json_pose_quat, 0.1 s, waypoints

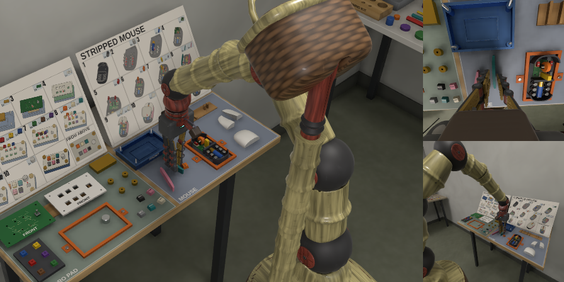R 581 47 32, 0 0 -100, 17 -99 0, 18. Base. Camera -541 790 1327, 59 -46 -67, -57 -82 6
{"arm": {"position": [0.581, 0.047, 0.032], "rotation": [0.002, 0.996, 0.084, 0.002], "gripper": 0.018}, "base": [0.000, 0.000, 0.000]}

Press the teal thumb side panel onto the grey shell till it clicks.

{"arm": {"position": [0.581, 0.047, 0.033], "gripper": 0.000}}
